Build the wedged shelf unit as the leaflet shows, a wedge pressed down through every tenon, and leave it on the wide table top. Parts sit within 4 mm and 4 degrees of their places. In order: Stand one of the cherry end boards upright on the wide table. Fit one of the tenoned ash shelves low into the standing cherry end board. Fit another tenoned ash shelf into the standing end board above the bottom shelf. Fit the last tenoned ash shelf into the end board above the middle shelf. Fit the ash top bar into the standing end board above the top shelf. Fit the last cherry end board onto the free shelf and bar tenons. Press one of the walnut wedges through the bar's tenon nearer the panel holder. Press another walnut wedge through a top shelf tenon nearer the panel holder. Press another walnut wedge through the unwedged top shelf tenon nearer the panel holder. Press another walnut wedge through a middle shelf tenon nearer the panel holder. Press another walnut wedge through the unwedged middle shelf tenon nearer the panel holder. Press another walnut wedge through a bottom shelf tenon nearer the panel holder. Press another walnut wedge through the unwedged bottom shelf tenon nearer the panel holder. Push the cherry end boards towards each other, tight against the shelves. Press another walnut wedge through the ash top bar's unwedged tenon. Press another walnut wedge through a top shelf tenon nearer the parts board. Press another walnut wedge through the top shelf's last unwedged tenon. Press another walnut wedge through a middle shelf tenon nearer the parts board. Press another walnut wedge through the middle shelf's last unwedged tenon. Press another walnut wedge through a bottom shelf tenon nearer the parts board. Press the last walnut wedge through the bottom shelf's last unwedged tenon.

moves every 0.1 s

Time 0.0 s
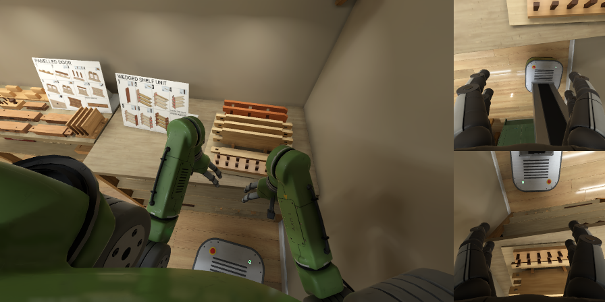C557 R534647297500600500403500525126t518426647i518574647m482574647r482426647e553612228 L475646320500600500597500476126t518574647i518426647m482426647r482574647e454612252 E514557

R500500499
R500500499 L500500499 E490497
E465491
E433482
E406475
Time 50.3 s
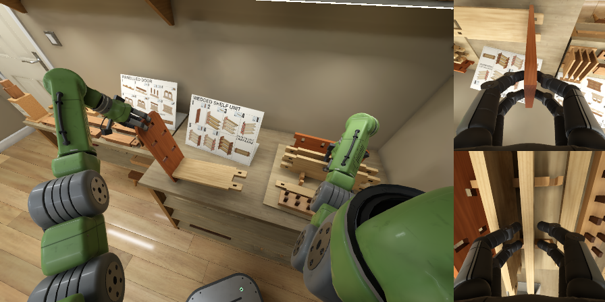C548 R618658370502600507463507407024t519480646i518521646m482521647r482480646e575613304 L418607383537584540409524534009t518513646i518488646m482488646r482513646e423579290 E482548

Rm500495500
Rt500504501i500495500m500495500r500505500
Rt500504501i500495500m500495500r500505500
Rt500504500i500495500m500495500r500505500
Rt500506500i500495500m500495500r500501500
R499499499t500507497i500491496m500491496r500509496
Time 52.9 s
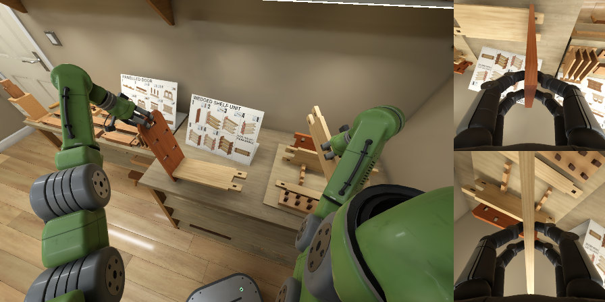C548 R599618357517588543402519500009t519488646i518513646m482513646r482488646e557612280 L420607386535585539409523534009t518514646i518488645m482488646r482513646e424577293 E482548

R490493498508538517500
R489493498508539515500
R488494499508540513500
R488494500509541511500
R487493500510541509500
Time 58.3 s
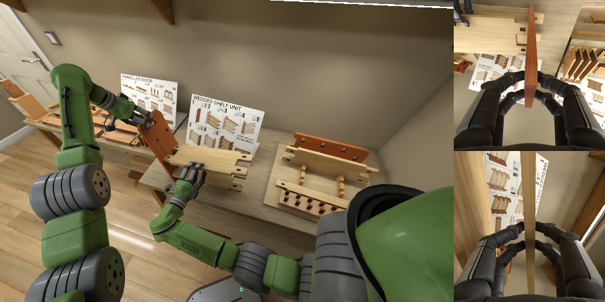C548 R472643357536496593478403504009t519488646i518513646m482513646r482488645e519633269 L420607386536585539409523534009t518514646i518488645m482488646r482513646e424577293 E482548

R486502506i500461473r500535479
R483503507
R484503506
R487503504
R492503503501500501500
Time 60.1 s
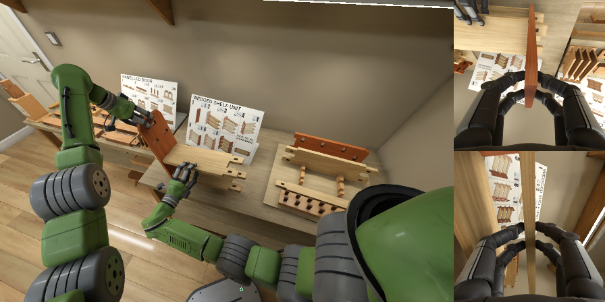C548 R463648361537495593485401501011t518487646i518515646m482515647r482487646e508631274 L420607386535585539409522534009t518514646i518489645m482488646r482513646e424577294 E482548

R498502501499499500500t500498500i500501500m500501500r500498500
Rt500498499i500501499m500501499r500498499
R501501500t500494500i500505500m500505500r500494500
Ri500506499m500506499
Ri500505500r500495501
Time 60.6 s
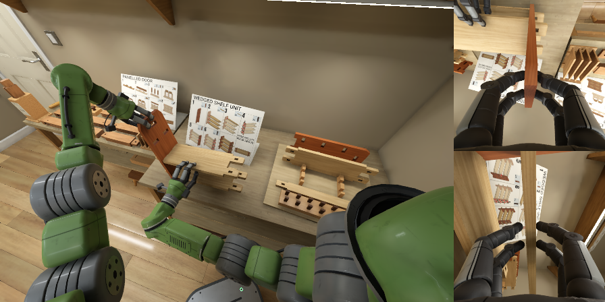C548 R463648361536496593485401501020t518482646i518518646m482519647r482483646e508631274 L420607386536585539409523534009t518514646i518489645m482488646r482513646e425577293 E482548

Rt500498501i500502500m500502500r500497501
R500500499
R499500495
R498500490t500499500r500499500
R500498483
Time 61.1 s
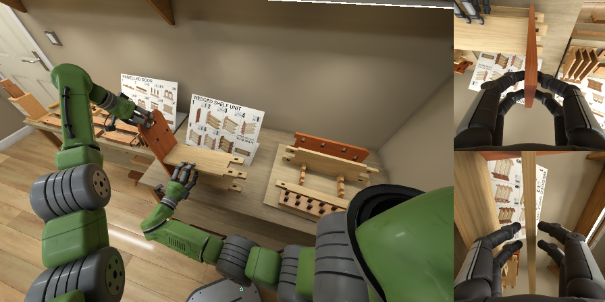C548 R462648360536496593485401501026t518479647i518522646m482522647r482479647e508631273 L420607386536585539409523534009t518514646i518489645m482488646r482513646e425577293 E482548

R505494476
R517490471
R528485471
R534476477498502498500
R534468486495504495500
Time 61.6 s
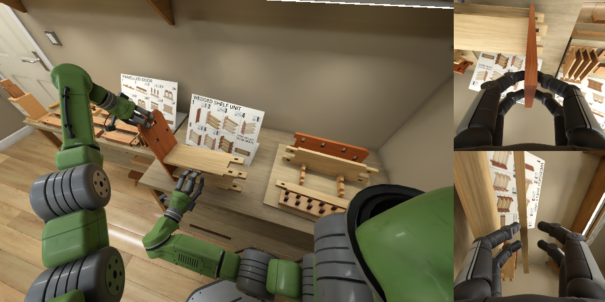C548 R472641345536497593484401503027t518478647i518522646m482522647r482479647e522634265 L420607386536585539409523534009t518514646i518489645m482488646r482513646e424577294 E482548

R530458502490507489500
R528451516485510483500
R529455526478511479500
R532465531473511477500
R536476532469510476500
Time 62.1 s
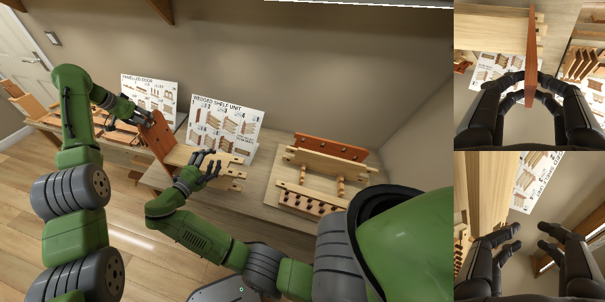C548 R489620354552513584458418539027t518478646i518522646m482522647r482479647e524627268 L420607386536585539409523534009t518514646i518488645m482488646r482513646e424577294 E482548

R539486531466509477500
R541494529464506479500 Li499537476m499537477r499462475
R542499528462504481500
R544504526461501484500
R545508524460499487500
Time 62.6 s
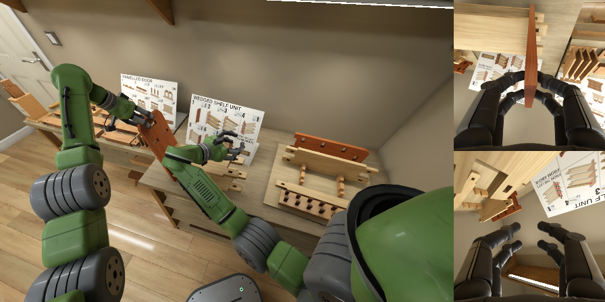C548 R509617368569537563443473578027t518478646i518522646m482522647r482479647e520618281 L420607386536585539409523534009t518514646i518489645m482488646r482513646e424577293 E482548

R545511522460496490500
R547513521459493493500
R548516519459490496500
R549518518460487499500
R551519516461484502500
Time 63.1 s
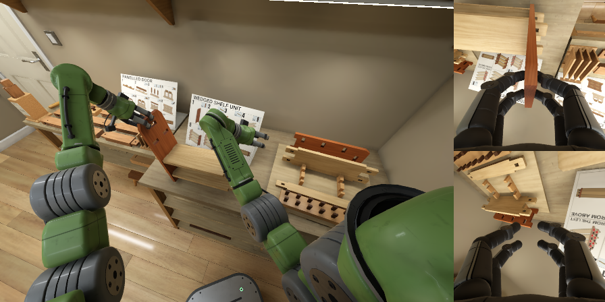C548 R535625378570563532434540564027t518478646i518522646m482522647r482479647e526611295 L420607386536585539409523534009t518514646i518489645m482488646r482513646e424577293 E482548

R553519515463481505500
R554519513466478508500
R556519512468475511500
R558519510472471513500e533490520
R561518508475469515500
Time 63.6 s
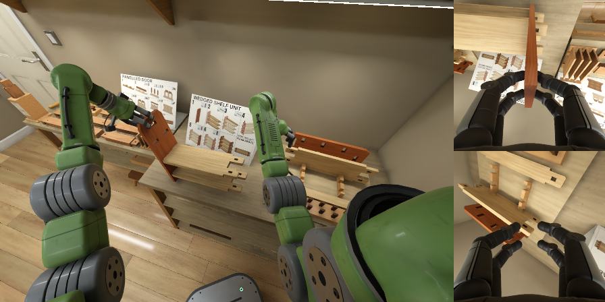C548 R567638386549587506413549492027t518478646i518522646m482522647r482479647e541605308 L420607386536585539409523534009t518514646i518489645m482488646r482513646e424577293 E482548

R563516505480466515500
R566514503485464516500
R568511500491463515500
R569508497495462514500
R567505493499462511500
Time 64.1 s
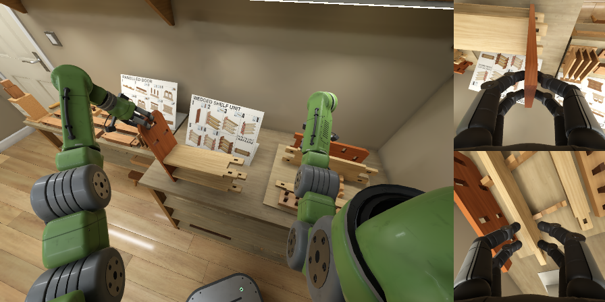C548 R598646387521598504427518434027t518478646i518522646m482522647r482479647e564603314 L420608386535585539409522534009t518514646i518489645m482488646r482513646e424577293 E482548

R561503491503466509500
R545501492504475505500
R527499495503485502500
R511499498502493500500
hold
